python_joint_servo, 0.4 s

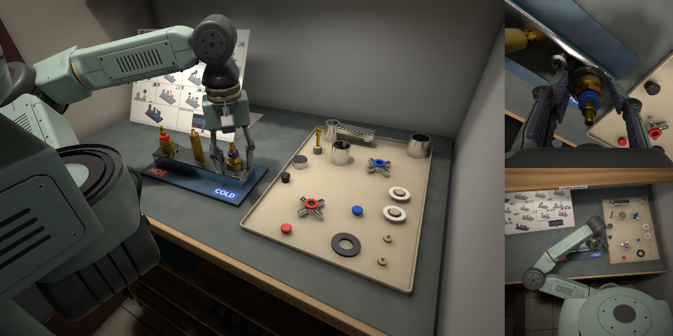R joints -82 103 67 132 64 97 81, 538 69 63, 0 0 -100, 70 -71 0, 54. Torso joints 581. Base. Camera 190 -288 403, 61 53 -59, 61 -79 -9
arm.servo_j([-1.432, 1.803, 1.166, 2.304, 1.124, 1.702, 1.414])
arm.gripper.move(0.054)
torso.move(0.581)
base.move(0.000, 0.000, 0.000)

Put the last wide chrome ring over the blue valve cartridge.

arm.gripper.move(0.069)
